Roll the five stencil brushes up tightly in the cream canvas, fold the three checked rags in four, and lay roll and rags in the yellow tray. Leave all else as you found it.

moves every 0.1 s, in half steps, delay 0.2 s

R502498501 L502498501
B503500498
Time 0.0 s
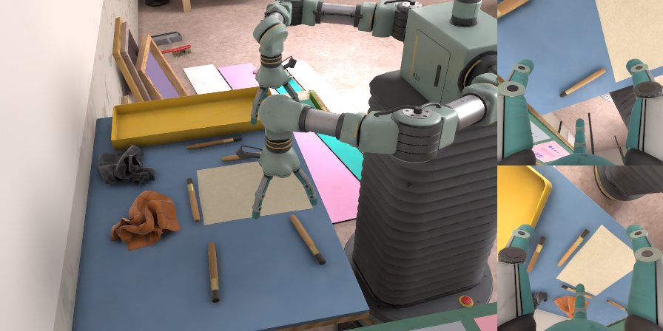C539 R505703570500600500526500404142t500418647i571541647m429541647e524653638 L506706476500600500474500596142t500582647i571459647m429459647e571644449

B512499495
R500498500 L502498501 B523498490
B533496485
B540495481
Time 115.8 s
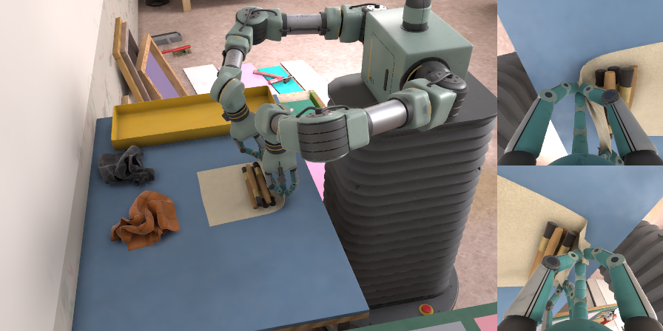C539 R494725545532595505593468515003t500497647i509508647m489507642e494652608 L509733512510599501415509448002t500506648i508494648m490495647e528645452

L485484494502510488500
L485486494502510488500
L483488493504512489500
L483488493505512487500
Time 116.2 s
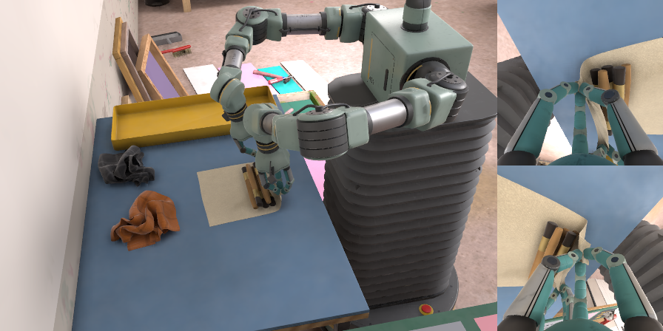C539 R494725545532595505593468515003t500497647i509508647m489507642e494652608 L507730511518598502413517454002t500506648i508494648m490495647e527644452

L483490493505512487500
L482492495505512487500
L484494496506510489500
L488494498505510491500
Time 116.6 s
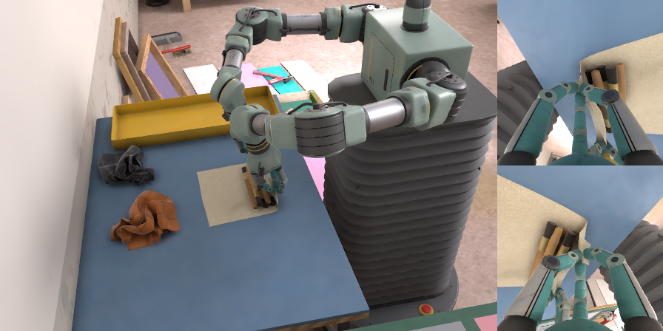C539 R494725545532595505593468515003t500497647i509508647m489507642e494652608 L504728509526596504411526461002t500506648i508494648m490495647e526644454

L490496497503508495500
L494496499502506496500
hold
L500496500501500498500
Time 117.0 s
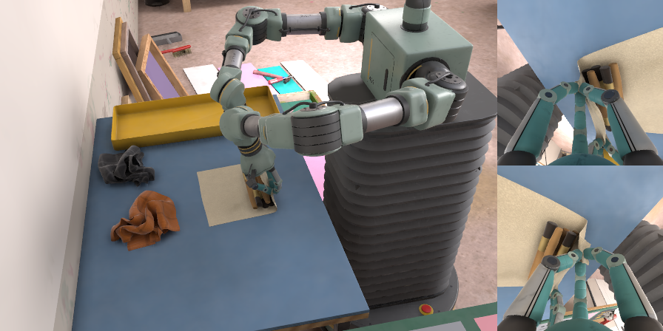C539 R494725545532595505593468515003t500497647i509508647m489507642e494652608 L501728509532595505411531467002t500506648i508494648m490495647e525645456

hold
L502498501
hold
hold
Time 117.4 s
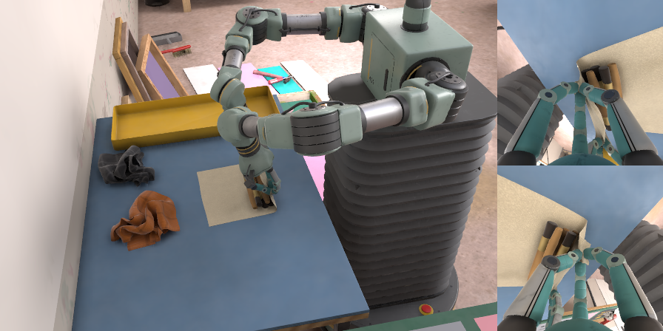C539 R494725545532595505593468515003t500497647i509508647m489507642e494652608 L501728508533594505411532468002t500506648i508494648m491495647e525645457

R500500500499500497500 L500498500501502498500
R497500501500500496500 L497498501
R496502500501500494500 L496498500501504494500
R493502501502500492500 L493498501502504492500
R489504499501500489500 L491500500503506490500
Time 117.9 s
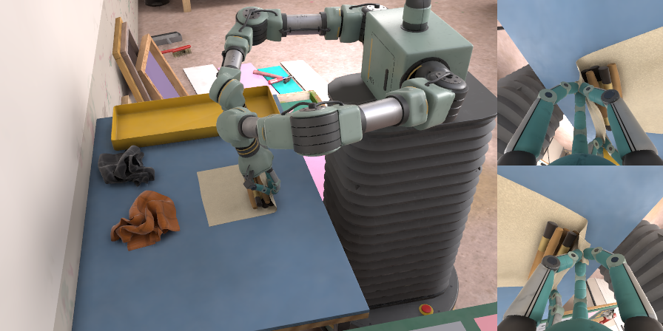C539 R493726545533594505593467515003t500497647i509508647m489507642e494653608 L500728508533594505411533469002t500506648i508494648m491495647e524645457

R487504499502500488500 L489500499504506489500
R487506499502500488500 L488500498504506489500
R488506498502500488500 L487500499506506489500
R488508498502500488500 L488502498506506489500
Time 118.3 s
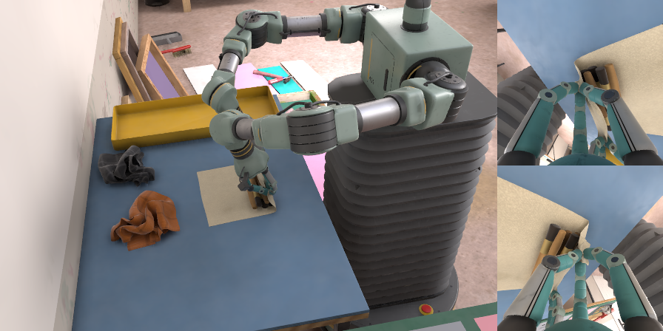C539 R491726545539592506591461515003t500497647i509508647m489507642e494654605 L499728508539592506412539472002t500506648i508494648m491495647e523646460

R489506499502500488500 L489504499504504489500
R488508500501500489500 L489504499504504489500
R488506500501500489500 L488504500504504489500
R491506500501500489500 L490502501503502490500
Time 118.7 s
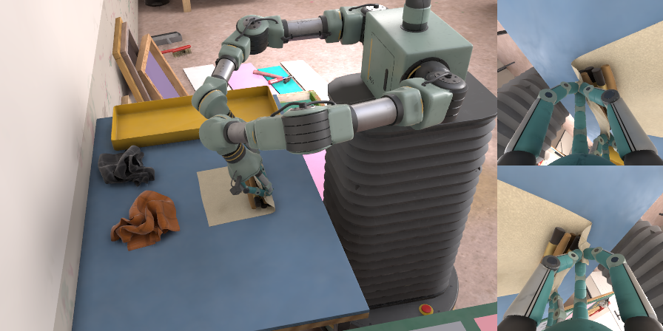C539 R489728544546588508587453514003t500497647i509508647m489507642e494656600 L496729508546589507414546476002t500506648i508494648m491495647e521648463

R494504499500500491500 L493502501502502492500
R496504500501500494500 L496502500501502494500
R497502501500500496500 L496502500
hold
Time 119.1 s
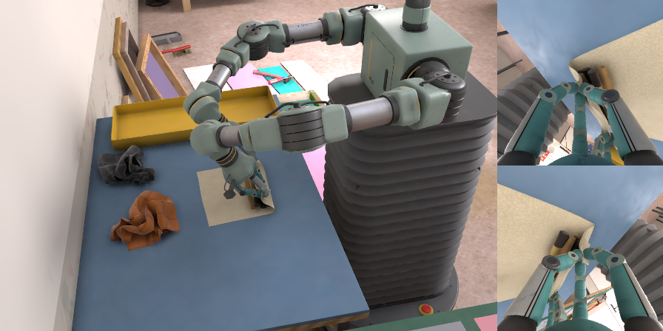C539 R487729544552585508584447514003t500497647i509508647m489507642e495659595 L494730507552585508417552479002t500506648i508494648m491494647e518651467

L502498501501500498500
hold
hold
hold
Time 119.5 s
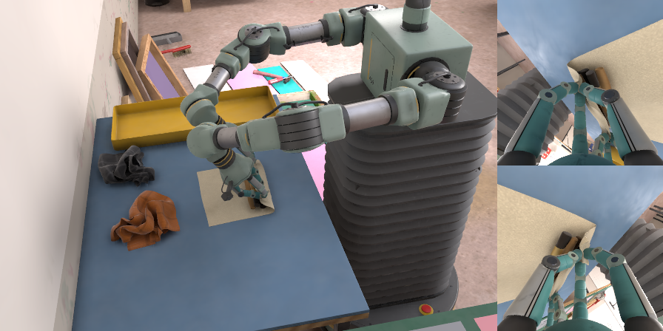C539 R486730544554584508583445514003t500497647i509508647m489507642e495660593 L493730507553584508418554480002t500506648i508494648m491494647e518652469

hold
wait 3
R504496505501500503500t500512492i483487488m505497497 L502496501500500504500t500485491i481513487m518510488
R504496505499500506500t500497497i496494495m497501501 L503494499499502506500t500500496i495504494m504503495
R504494505499500511500t500479500i511503499m488506504 L503494499498502512500t500518499i512495498m489494499
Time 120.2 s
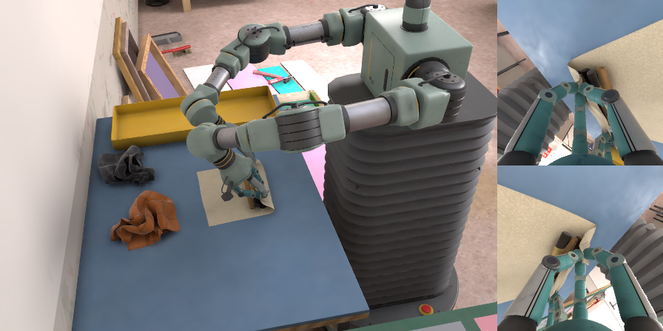C539 R486730544554584508583446514003t500497647i509508647m489507642e495660593 L493730507554584509418554480002t500506648i508494648m491494647e518652469

R505494503499500515500t500478500i517508500m484509505 L504492500499502515500t500521499i518491499m483490500
R504492502497500519500t500478501i517510502 L504492502498502520500t500521500i519490501m483489501
R504492500497500521500t500489500i510506501 L506492501497502521500t500510500i511494501m490494501
R505492503496500523500t500496500 L506492501499504522500
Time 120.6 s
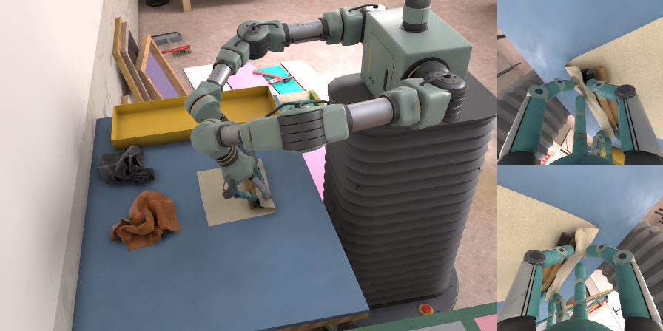C539 R486730544548587508586452514032t500477646i520512646m478513645e494658596 L493730507547588507414548480030t500524647i519489646m480489646e519650467

R505492503496500523500 L504492500499504522500i501499500m499500500
R505492503495500522500 L504492500499504522500
R505494503496500520500 L504492500497504521500
R505496503497500519500 L504492500497504521500
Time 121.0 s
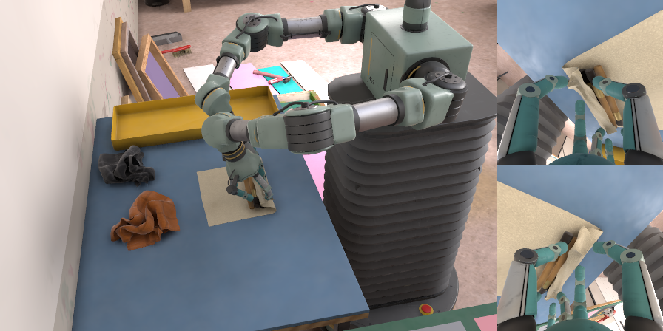C539 R486729544535593506592464515045t500470646i526515646m474515646e494655602 L493729507535594506408535482045t500531647i526485647m474485647e522647461

R505494503498500517500 L504494502498504517500
R504494502498500512500 L504496502498502512500
R504496502499500511500 L504496502500502509500
hold
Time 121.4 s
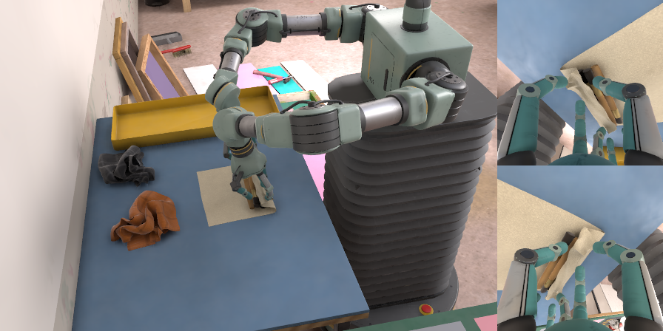C539 R486728544524597504596475515045t500470646i527515646m474515646e494653606 L493728507524597504404524484045t500531647i526485647m474485646e524644457

hold
hold
R504494502498500504500 L502494501498500504500
R504488502499500506500 L504490502498500508500
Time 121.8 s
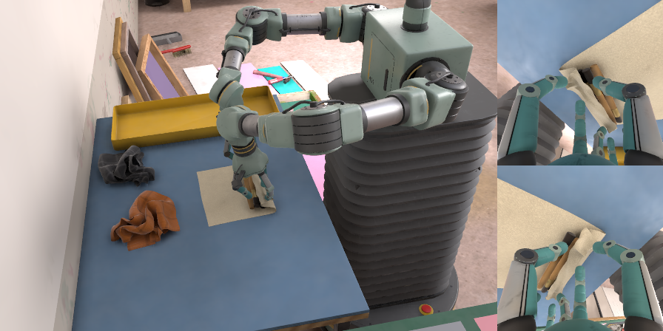C539 R486728544521598504597479515045t500470646i527515646m474515646e494652607 L493728507521598504403521485045t500531647i526485647m474485646e525644456

R505482503497500510500 L504484500496500511500
R508480502497500514500 L506480501497500514500
R508476502497500519500 L506476501498500517500e512474491
R506474501496500520500 L507474504497500519500
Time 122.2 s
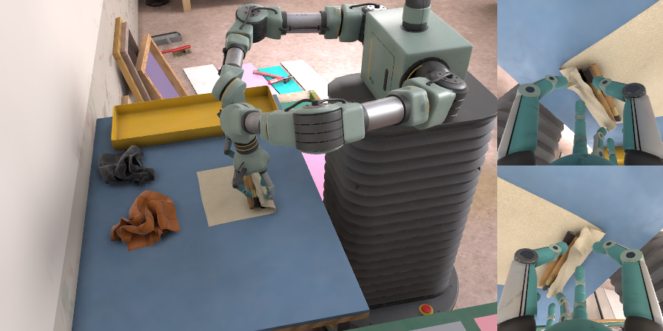C539 R487727544517599503597483516045t500470646i527515646m474515646e494651608 L493727507516599502403516484045t500531647i526485647m474485646e526642455

R505476503497500519500 L505474503497500519500
R505480503497500514500 L505478503498500517500
R505484503499500511500 L504484500498500512500
R504486502498500508500 L504488500498500508500
